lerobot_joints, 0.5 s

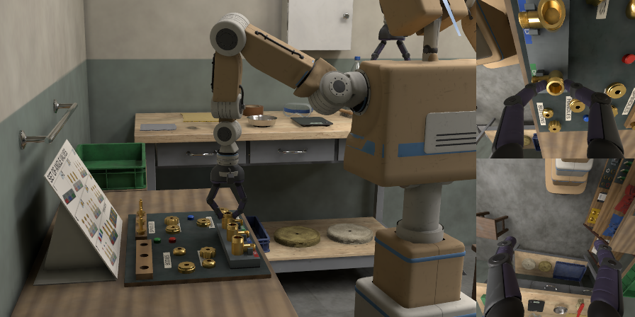R joints 156 -13 -146 64 -63 85 63, 393 -114 452, 0 0 -100, 0 100 0, 126, tips 0 -74 146, 0 74 147. L joints -25 130 -38 128 -16 -1 23, 183 508 77, 0 0 -100, 15 99 0, 23, tips 0 20 145, 0 -20 146. Torso joints 517. Base. Camera -1324 960 609, 93 -30 -23, -30 -95 1
{"right_j1.pos": 155.7, "right_j2.pos": -12.8, "right_j3.pos": -145.9, "right_j4.pos": 64.4, "right_j5.pos": -62.6, "right_j6.pos": 85.2, "right_j7.pos": 63.4, "right_grip.pos": 100, "right_thumb_x.pos": 0.0, "right_thumb_y.pos": -74.4, "right_thumb_z.pos": 146.1, "right_index_x.pos": 0.0, "right_index_y.pos": 73.6, "right_index_z.pos": 146.7, "left_j1.pos": -25.0, "left_j2.pos": 129.7, "left_j3.pos": -37.7, "left_j4.pos": 127.8, "left_j5.pos": -15.9, "left_j6.pos": -1.3, "left_j7.pos": 23.5, "left_grip.pos": 18, "left_thumb_x.pos": 0.0, "left_thumb_y.pos": 19.7, "left_thumb_z.pos": 145.0, "left_index_x.pos": 0.0, "left_index_y.pos": -20.0, "left_index_z.pos": 145.7, "t1.pos": 517.2, "forward.pos": 0.0, "left.pos": 0.0, "turn_left.pos": 0.0}

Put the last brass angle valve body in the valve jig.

{"right_j1.pos": 155.7, "right_j2.pos": -12.8, "right_j3.pos": -145.9, "right_j4.pos": 64.4, "right_j5.pos": -62.6, "right_j6.pos": 85.2, "right_j7.pos": 63.4, "right_grip.pos": 100, "right_thumb_x.pos": 0.0, "right_thumb_y.pos": -74.4, "right_thumb_z.pos": 146.1, "right_index_x.pos": 0.0, "right_index_y.pos": 73.6, "right_index_z.pos": 146.8, "left_j1.pos": -25.4, "left_j2.pos": 130.0, "left_j3.pos": -37.1, "left_j4.pos": 127.5, "left_j5.pos": -16.4, "left_j6.pos": -0.7, "left_j7.pos": 23.9, "left_grip.pos": 35, "left_thumb_x.pos": 0.0, "left_thumb_y.pos": 31.9, "left_thumb_z.pos": 145.5, "left_index_x.pos": 0.0, "left_index_y.pos": -30.5, "left_index_z.pos": 146.0, "t1.pos": 517.1, "forward.pos": 0.0, "left.pos": 0.1, "turn_left.pos": 0.0}
